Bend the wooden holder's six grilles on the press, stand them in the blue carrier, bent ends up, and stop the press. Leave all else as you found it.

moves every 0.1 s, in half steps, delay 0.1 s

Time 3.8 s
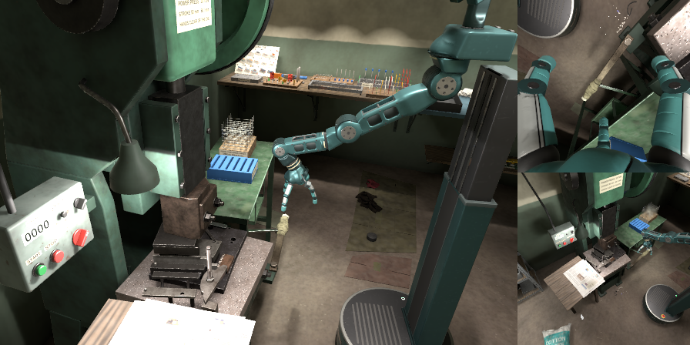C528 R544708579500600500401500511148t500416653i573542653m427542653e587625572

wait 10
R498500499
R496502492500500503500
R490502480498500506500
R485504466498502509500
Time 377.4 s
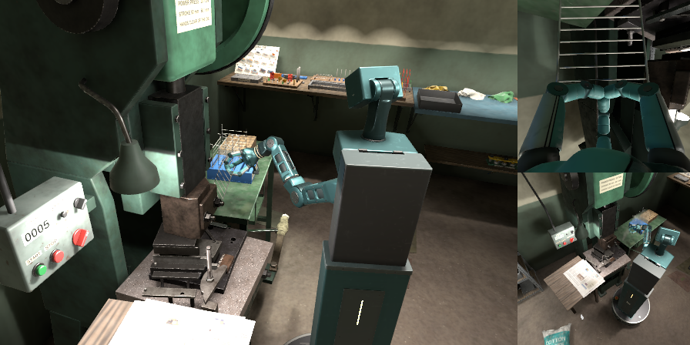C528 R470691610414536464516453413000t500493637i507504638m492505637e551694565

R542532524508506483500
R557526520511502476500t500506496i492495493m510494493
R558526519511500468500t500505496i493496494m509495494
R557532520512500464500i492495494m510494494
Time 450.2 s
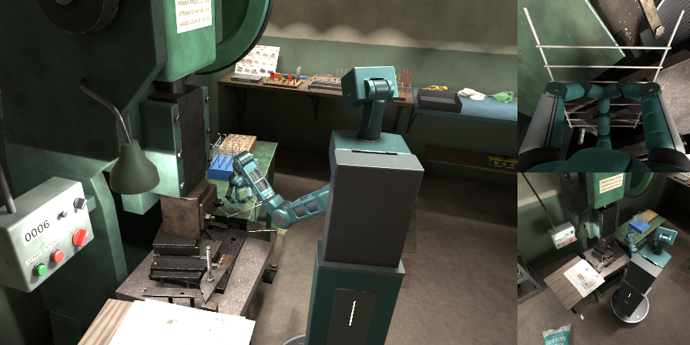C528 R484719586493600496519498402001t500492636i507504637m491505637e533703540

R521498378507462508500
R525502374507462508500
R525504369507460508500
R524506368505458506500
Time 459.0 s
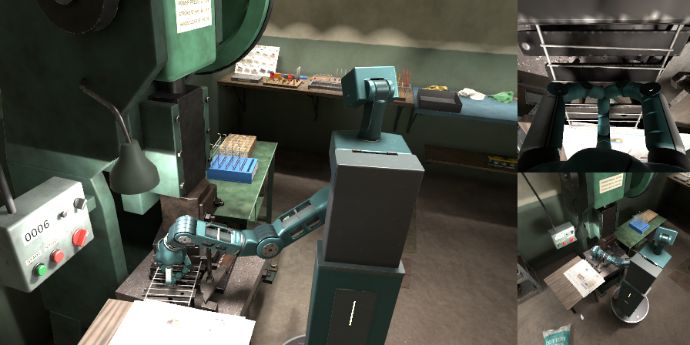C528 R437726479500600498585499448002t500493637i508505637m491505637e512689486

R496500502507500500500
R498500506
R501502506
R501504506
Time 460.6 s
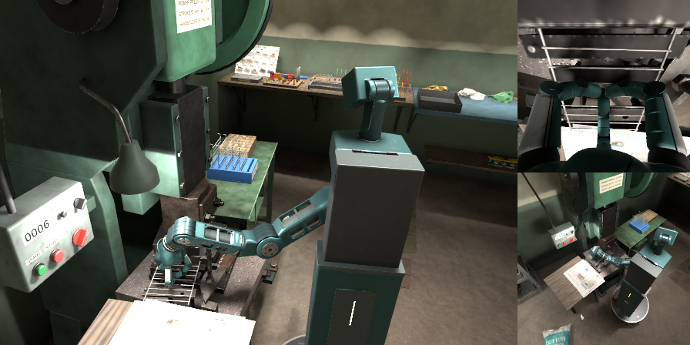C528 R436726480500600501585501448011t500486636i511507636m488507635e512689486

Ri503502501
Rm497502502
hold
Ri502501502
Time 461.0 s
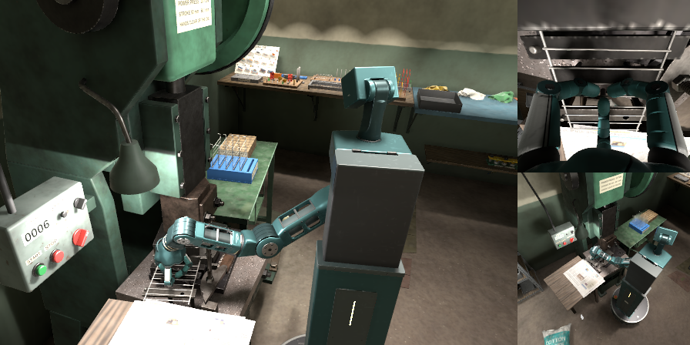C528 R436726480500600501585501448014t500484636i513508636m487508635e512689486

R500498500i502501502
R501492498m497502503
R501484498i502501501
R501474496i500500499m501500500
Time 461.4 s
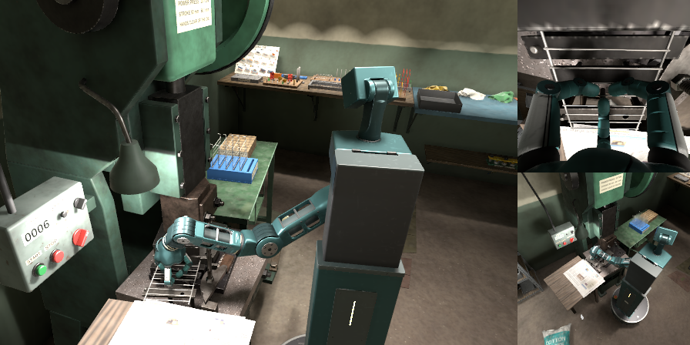C528 R436725480500600501585501448017t500484636i515508637m485509637e512688485

R500474493i499499499
R500482493m502499498
R499492494
hold
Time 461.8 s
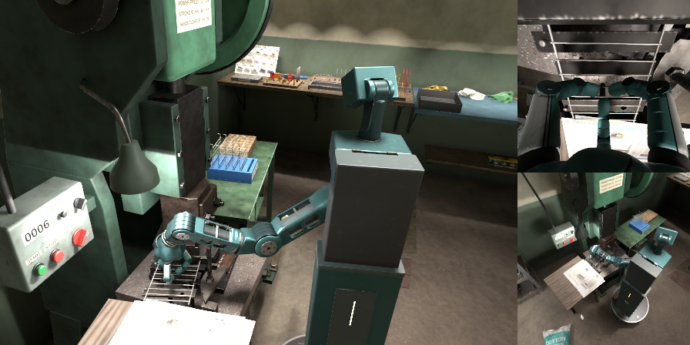C528 R436720479500600501585501448017t500484636i514508636m485509637e511686485

hold
hold
hold
hold
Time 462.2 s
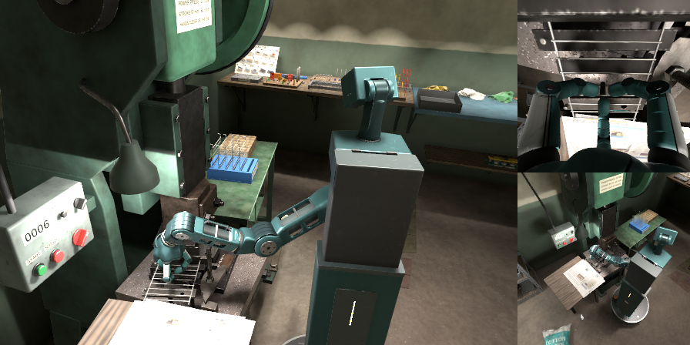C528 R436720478500600501585501448016t500484636i514508636m486508636e511686484

hold
hold
R519506504496502499500
R532512507490502500500
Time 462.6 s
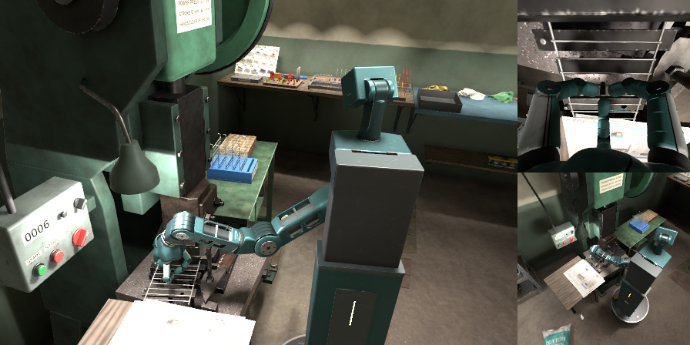C528 R436720478500600501585501448016t500484636i514508636m486508636e511686484

R525516506
R509514502
R501514498
R500514500
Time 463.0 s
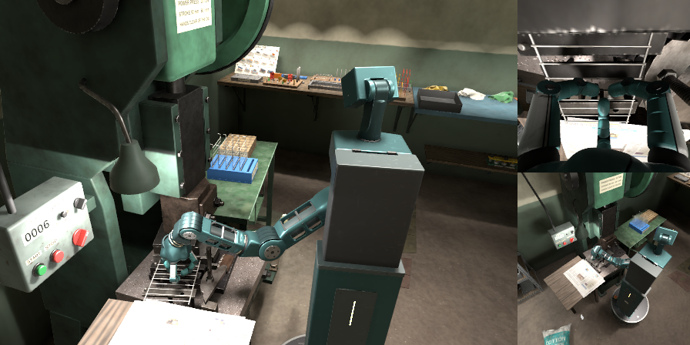C528 R440723479500600497585499447016t500484636i514508636m486508636e514692486

R500512500
R500510500
hold
hold
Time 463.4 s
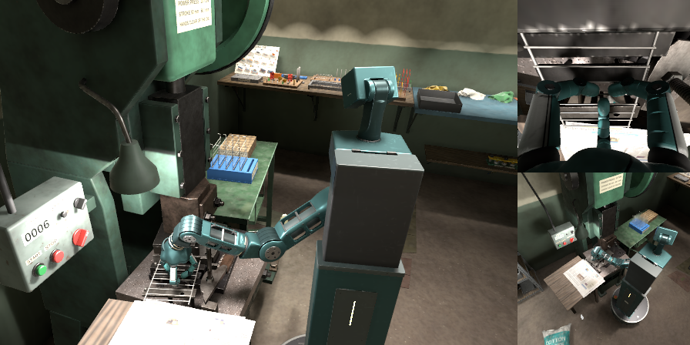C528 R440726479500600497585499447016t500484636i514508636m486508636e515693486

R500502503
R501502506m500500501
hold
R500500503
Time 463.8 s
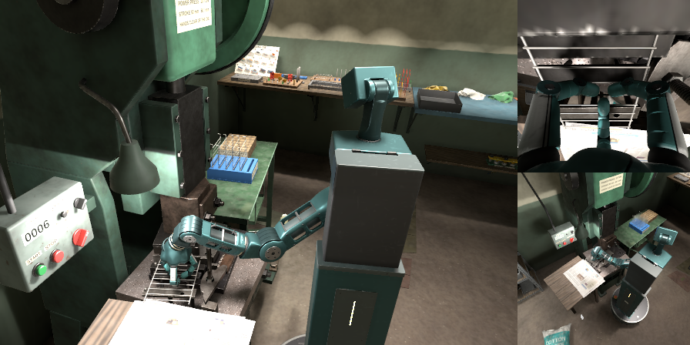C528 R440726479500600497585499447016t500484636i514508636m486508636e515693487

R500496500
R500490500i500500501
R500480497
R500474493
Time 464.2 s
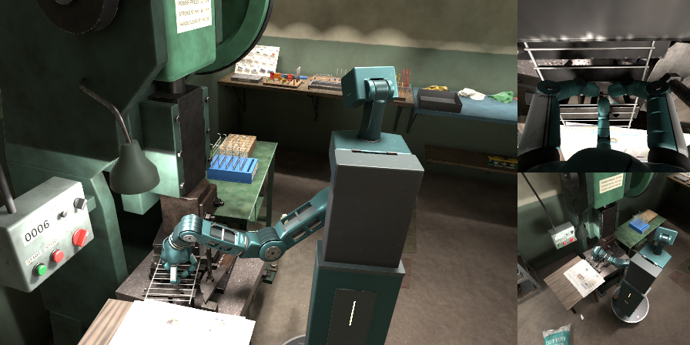C528 R440725480500600497585498447016t500484636i514508636m486508637e515693487

R500474487
R499480484
R500488490
Ri500500499
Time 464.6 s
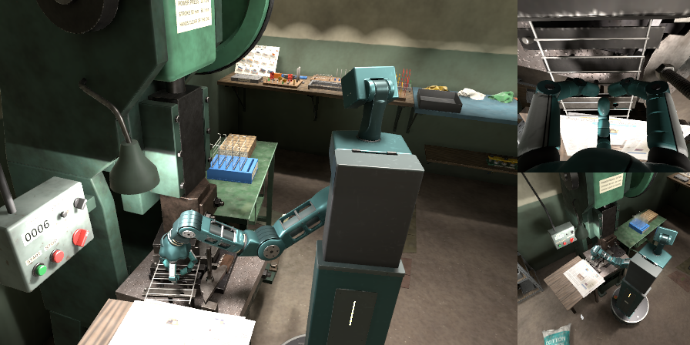C528 R440720477500600497585499447016t500484636i514508637m486508637e513690485

hold
hold
hold
hold
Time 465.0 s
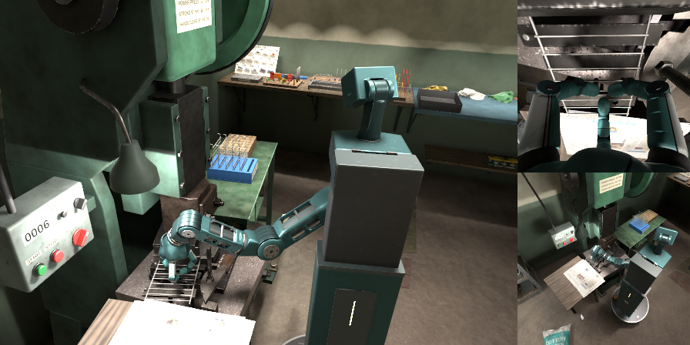C528 R440719477500600497585499447015t500484636i514508636m486508637e513690485

hold
R487510508
R475518514498498499500
R480520510
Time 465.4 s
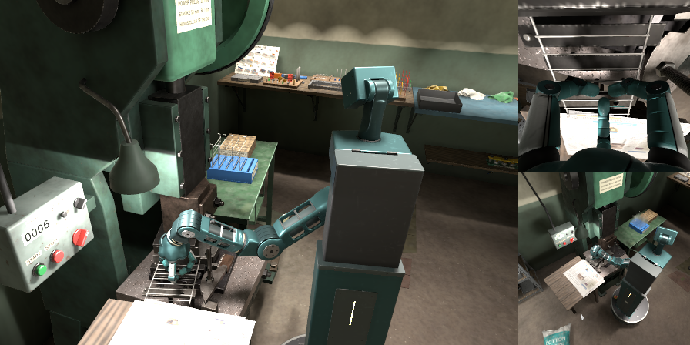C528 R439720478500600497585499447016t500484636i514508636m486508637e513689485

R492518504
R499514502
R502512501
R502512501
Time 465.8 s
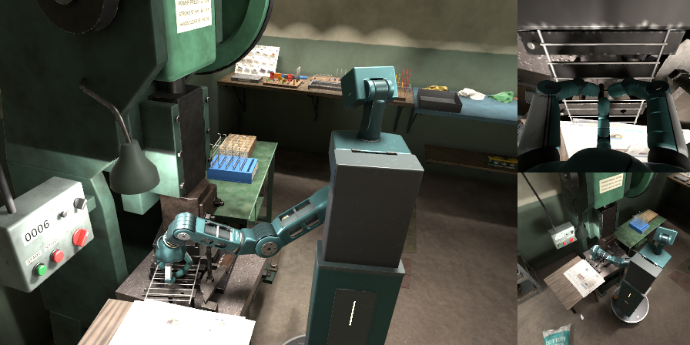C528 R437724479501600496585498448016t500484636i514508636m486508637e512689486

R500510500
R500506500
hold
R501502498
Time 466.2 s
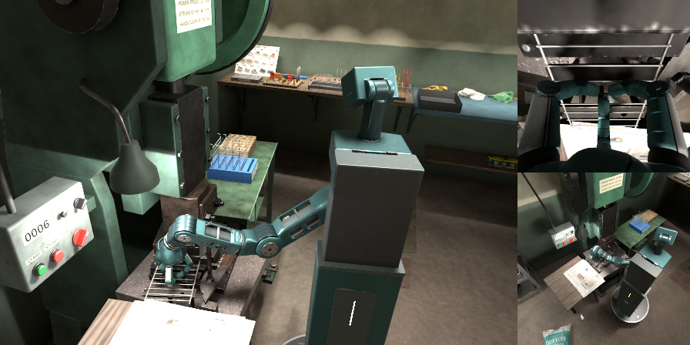C528 R437726479500600496585498448015t500484636i514508636m487508636e512689487

R500502497
hold
R501502498
R501496498
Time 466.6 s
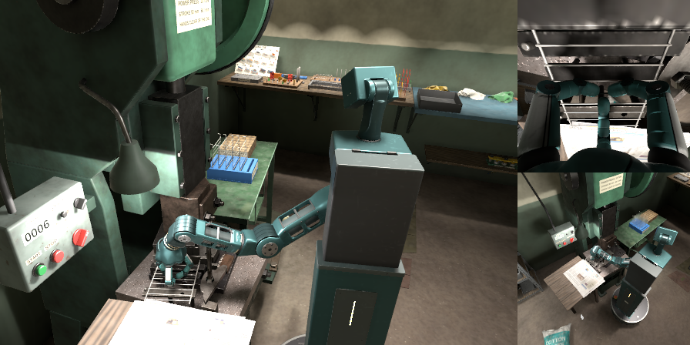C528 R437726479500600496585498448015t500484636i514508636m487507636e512689486

R501490498m498501501
R500482497
R500476497m499500500
R499474494
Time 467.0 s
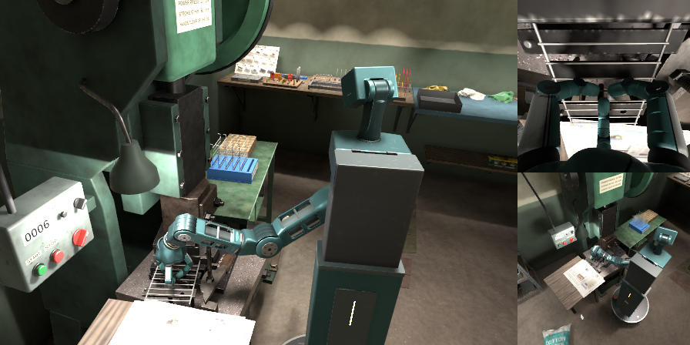C528 R437724478500600496585498448016t500484636i514508636m486508637e512689486

R499478492m501500500
R500488493
hold
hold
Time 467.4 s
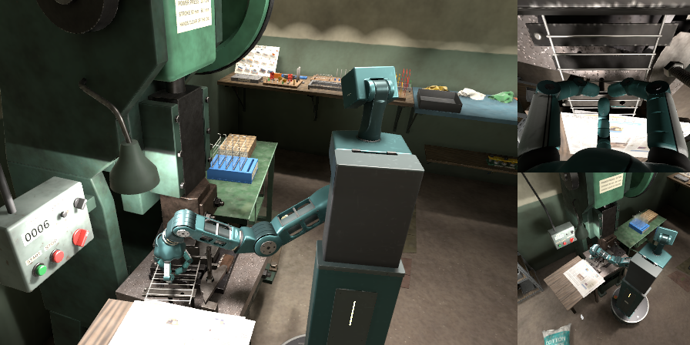C528 R437719477500600496585498448016t500484636i514508636m486508637e511686485

hold
hold
hold
hold
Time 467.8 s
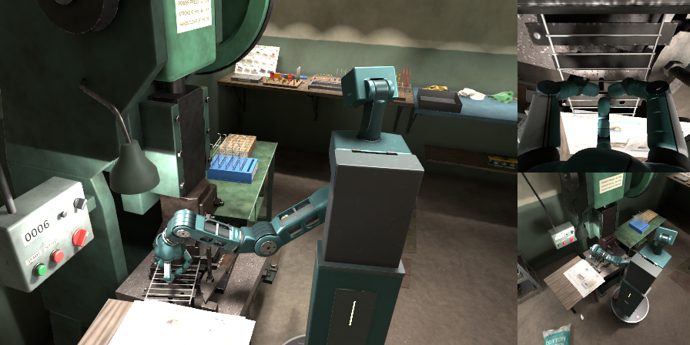C528 R437719477500600496585498448015t500484636i514508636m486508637e511686485

hold
hold
R502484491501500506500t500497500i503502500m497502500
R504464481499500512500t500491500i508505500m492505500
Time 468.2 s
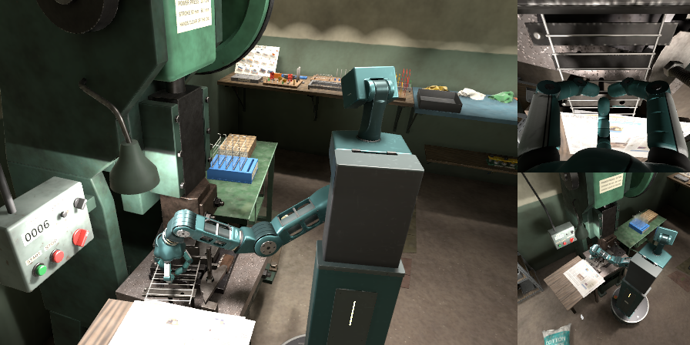C528 R437719477500600496585498448015t500484636i514508636m486508637e511686485

R511434466497498520500t500486500i512507500m488507500
R518410456495500526500t500485504i515509506m485508505
R527398458494500531500t500485510i515509512m487507510
R538396469493502532500t500485515i513507514m488507513
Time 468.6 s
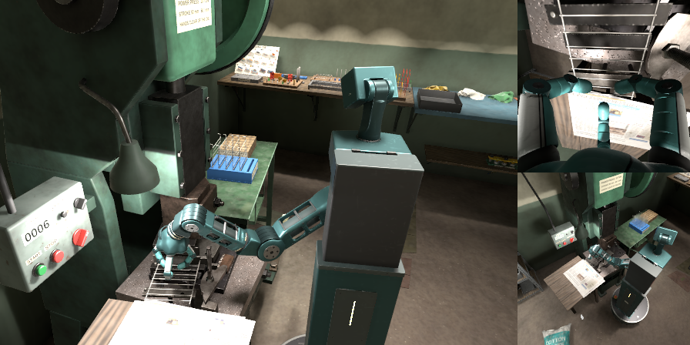C528 R438706470486599495585509448042t500470638i525514638m475515638e513688481

R552402487493504532500t500484510i513508509m484509510
R559412504493504530500t500484505i515509505m484509506
R566424525495506526500
R573434542498508523500t500494500
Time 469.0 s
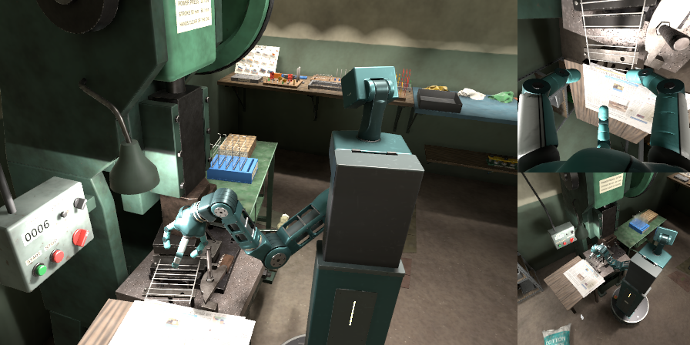C528 R448685466462592490579527446084t500450652i543525652m456525652e517692476

R580448560499512522500t500497500
R582460574503518520500t500498500
R580470587507526518500
R577480597509534512500
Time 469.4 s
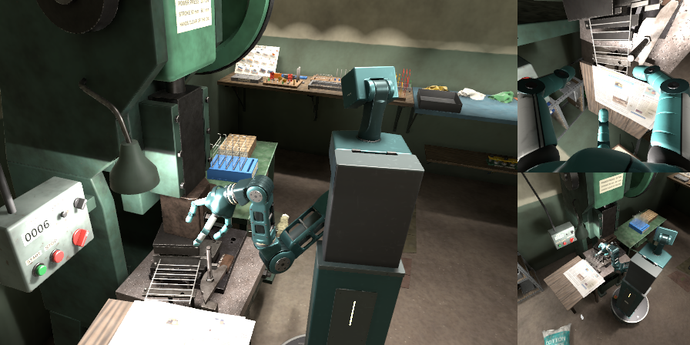C528 R465672478445583494568540438098t500443652i550529652m451528653e520696476

R570490607509544504500
R563500612510552497500
R559514614510556490500
R555528616509556484500
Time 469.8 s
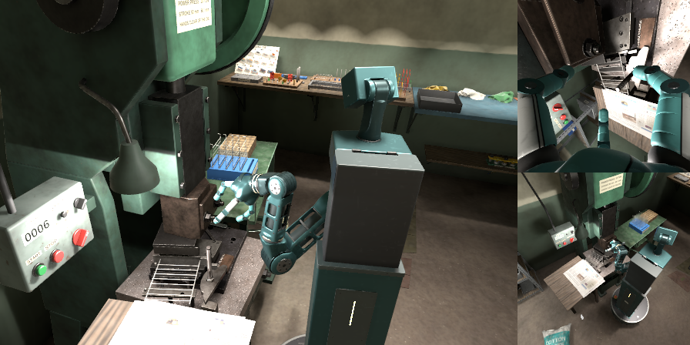C528 R480669501442580516544547424098t500443652i550529652m451528653e521698478

R554542615507552480500
R551554615504548481500
R548562616502544481500
R545568613500540480500
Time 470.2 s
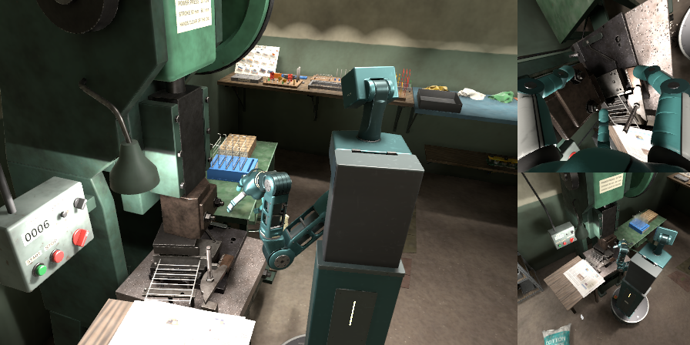C528 R493678526462584538518547414098t500443652i550529652m451528653e523704490

R540572610498536483500
R536574609496532485500
R536574609497530488500
R536576609494530491500
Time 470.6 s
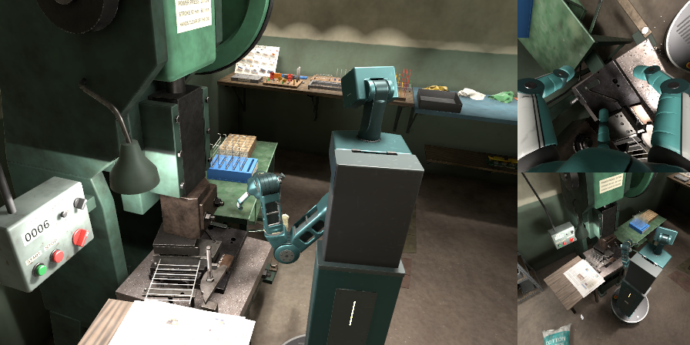C528 R502694551485589543500544410098t500443652i550529652m451528653e532713508

R537578608495528494500
R538580606495526496500
R541582603494522498500
R543584602494522501500
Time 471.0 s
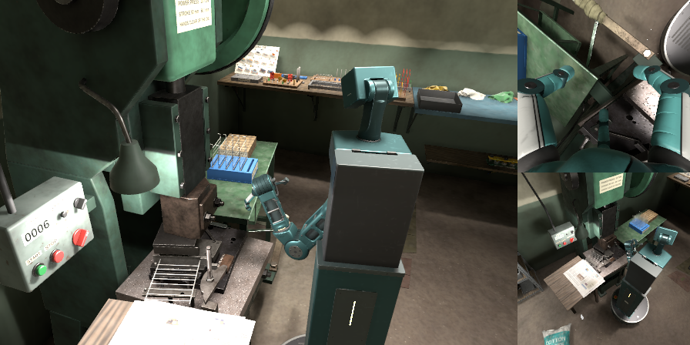C528 R510709571498591541485540410098t500443652i550529652m451528653e545719520

R547584600496522502500
R551586598495520504500
R554588595495518506500
R555588591496518509500
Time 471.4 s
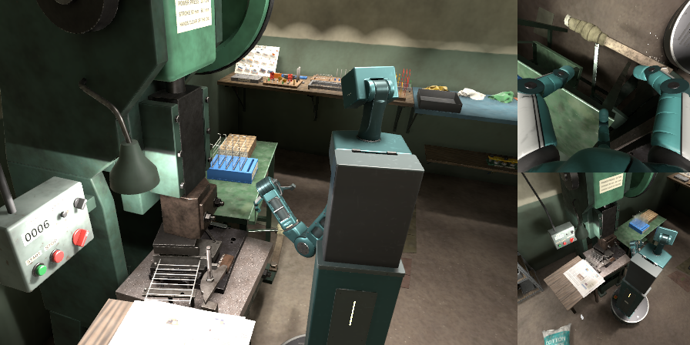C528 R523730596505593535468535412098t500443652i550529652m451528653e555722526

R556590589498518513500
R557592587498518516500
R556592582498518519500
R553592579500516523500
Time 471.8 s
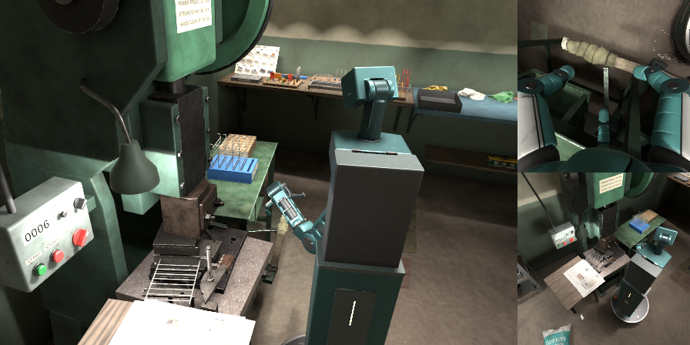C528 R535750615501595531453528416098t500443652i550529652m451528653e563722532

R545590571501514526500
R535582561502514527500
R521560546504510521500
R508538529502506514500
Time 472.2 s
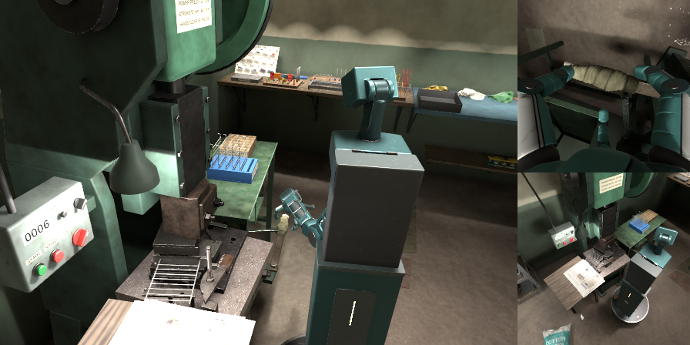C528 R546770630488595530439517423098t500443652i550529652m451528653e568721538

R500516513502502507500
R499504504
hold
hold
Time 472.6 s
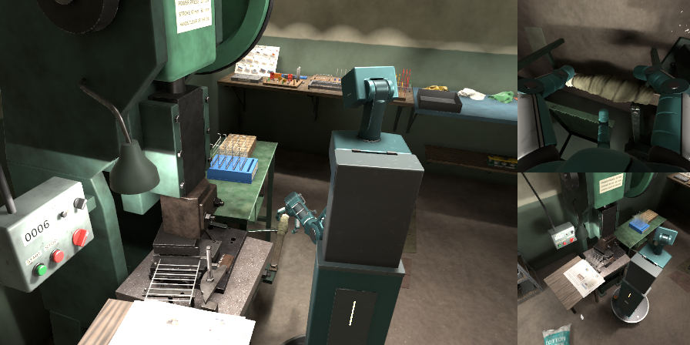C528 R547775634483593532436514425098t500443652i550529652m451528653e569720540

hold
hold
R497498500
hold
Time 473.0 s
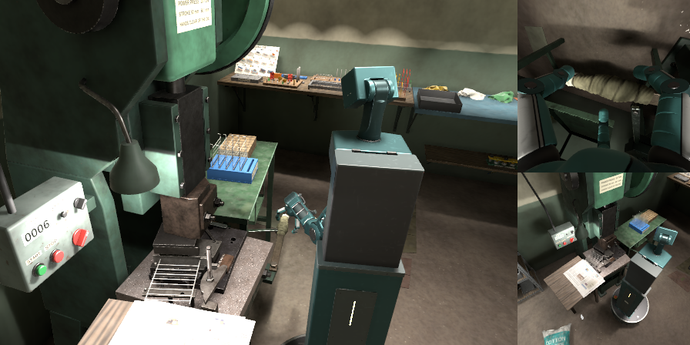C528 R547775634483593532436514425098t500443652i550529652m451528653e569720540

R499500502
hold
hold
hold
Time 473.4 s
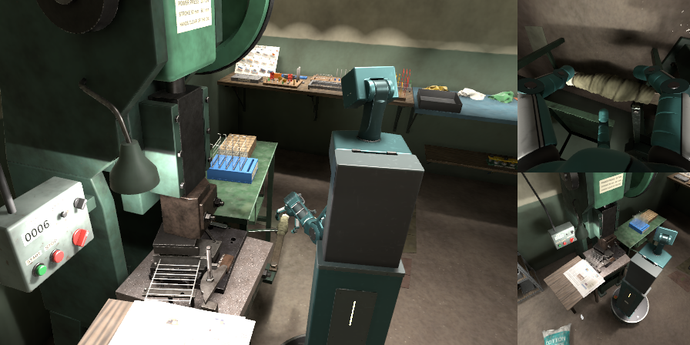C528 R546775634483593532436514425098t500443652i550529652m451528653e568720540

hold
hold
hold
hold
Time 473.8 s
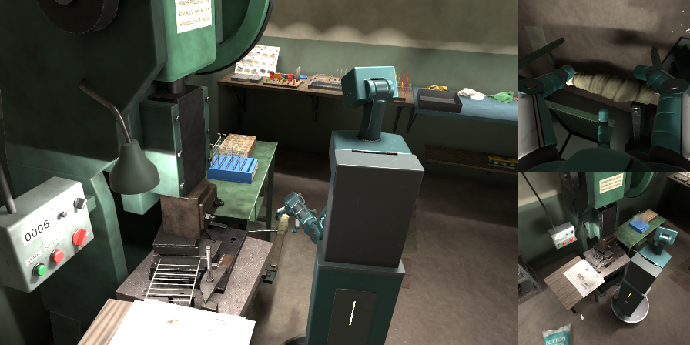C528 R546775634483593532436514425098t500443652i550529652m451528653e569720540

hold
hold
hold
hold
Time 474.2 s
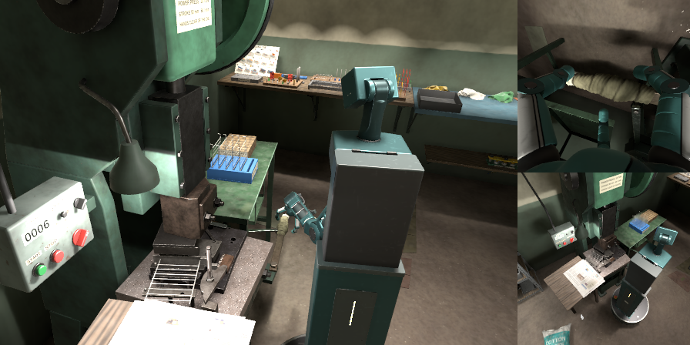C528 R546775634483593532436514425098t500443652i550529652m451528653e568720540

hold
R496516505
R493534512
R493552520
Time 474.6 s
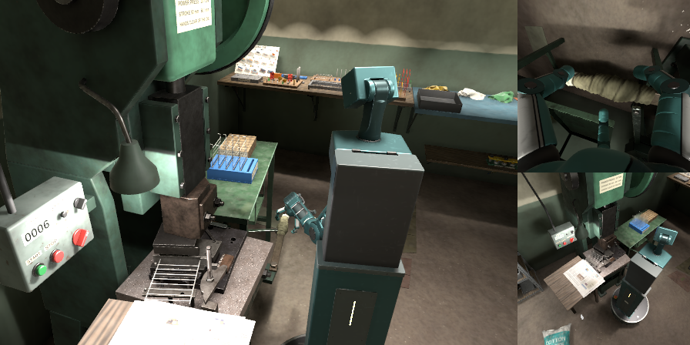C528 R546777634483593532436514425098t500443652i550529652m451528653e568719541

R497560520
R520548510
R546526499
R568512489
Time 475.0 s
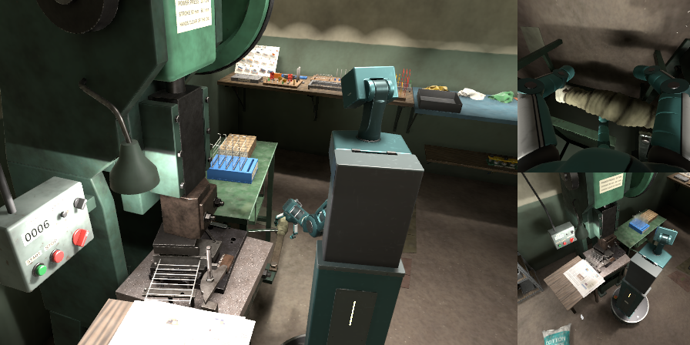C528 R547788638483593532436514424100t500443652i550529652m449530652e567716547

R585506483m509495501
R591502478m518490502
R588502479m523487502
R566500482m528484502
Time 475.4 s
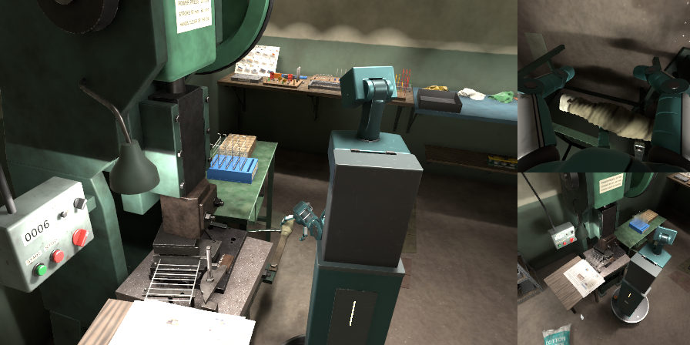C528 R560789636482593532436514425113t500443652i550529652m432540650e573720542

R537500488m533481502
R491500498499500502500m537479501
R451500506m540477500
R426500509m539477498
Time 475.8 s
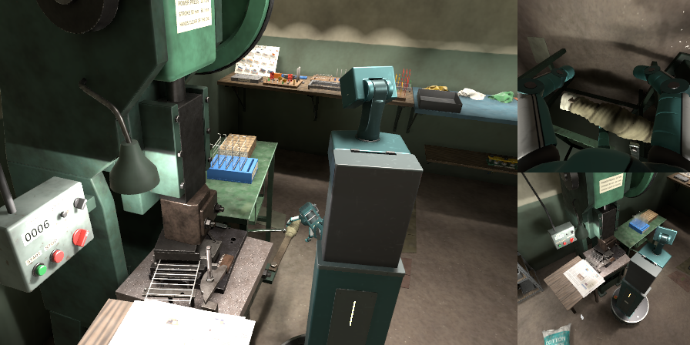C528 R563789635483593533436515425111t500443652i550529652m435538650e575721541

R421496509m537479497
R445472497m533481496
R478444483
R502434477
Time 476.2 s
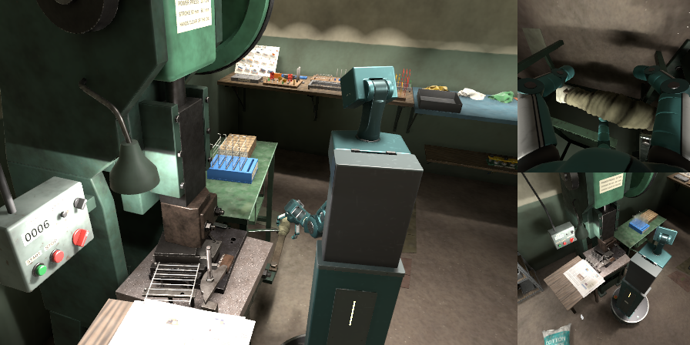C528 R547787638483593532435514425094t500442652i550529652m456526652e567717546

R514444475m517490496
R510472483m510495498
Rm489506503
Rm479512504
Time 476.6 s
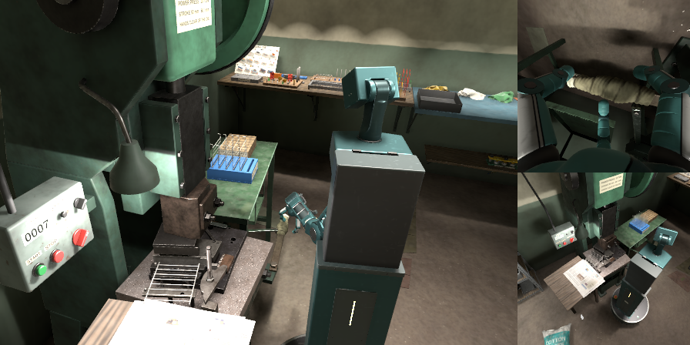C528 R548775634483593533435514425080t500442652i550529652m475515649e569720540

R498500499m479512503
Rm486508501
hold
R501500498
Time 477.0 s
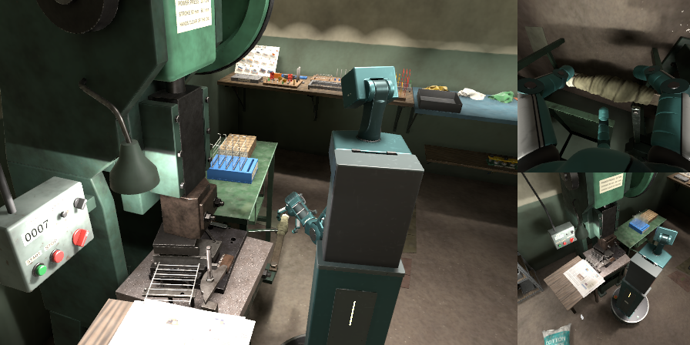C528 R547775634482593532436514425097t500442652i550529652m453527653e569720540

R504500498
hold
hold
hold
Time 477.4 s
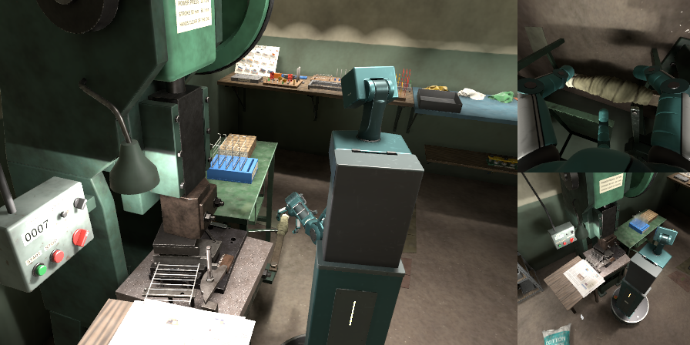C528 R548775633482593532436514425099t500442652i550529652m450529653e569720540

hold
hold
hold
hold
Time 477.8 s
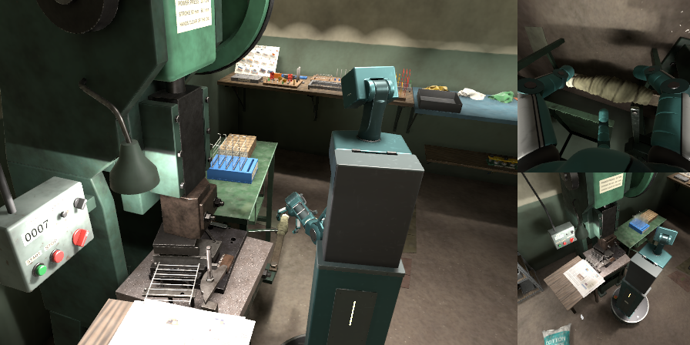C528 R548775633482593532436514425099t500442652i550529652m450529653e569720540

hold
hold
hold
hold
